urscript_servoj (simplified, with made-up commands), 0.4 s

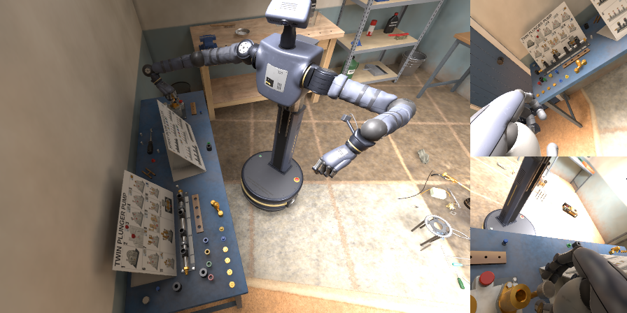R joints 47 66 -36 41 96 -114 -134, 396 -604 963, 0 1 -100, -29 96 1, 31, tips 15 24 124, 24 70 125, 6 70 125, -10 40 66, -22 39 59. L joints 110 100 -94 109 104 -71 -19, 419 460 1154, 0 0 -100, -88 48 0, 23, tips 17 -21 106, 16 -73 108, 6 -44 74, -10 -40 66, -21 -39 60. Torso joints 772. Base. Camera 998 563 1860, -45 -45 -77, -68 73 -4
right: servoj([0.8192, 1.1492, -0.6321, 0.7162, 1.6681, -1.9813, -2.3401])
right: rq_move(173)
right: set_thumb([0.015, 0.024, 0.124])
right: set_index([0.024, 0.070, 0.125])
right: set_middle([0.006, 0.070, 0.125])
right: set_ring([-0.010, 0.040, 0.066])
right: set_little([-0.022, 0.039, 0.059])
left: servoj([1.9269, 1.7373, -1.6350, 1.8996, 1.8157, -1.2444, -0.3303])
left: rq_move(194)
left: set_thumb([0.017, -0.021, 0.106])
left: set_index([0.016, -0.073, 0.108])
left: set_middle([0.006, -0.044, 0.074])
left: set_ring([-0.010, -0.040, 0.066])
left: set_little([-0.021, -0.039, 0.060])
set_torso([0.772])
set_base([0.000, 0.000, 0.0000])

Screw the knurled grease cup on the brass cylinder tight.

right: servoj([0.8202, 1.1490, -0.6336, 0.7151, 1.6678, -1.9803, -2.3383])
right: rq_move(243)
right: set_thumb([0.015, 0.035, 0.124])
right: set_index([0.024, 0.059, 0.126])
right: set_middle([0.006, 0.058, 0.125])
right: set_ring([-0.010, 0.040, 0.065])
set_base([0.000, 0.000, 0.0002])
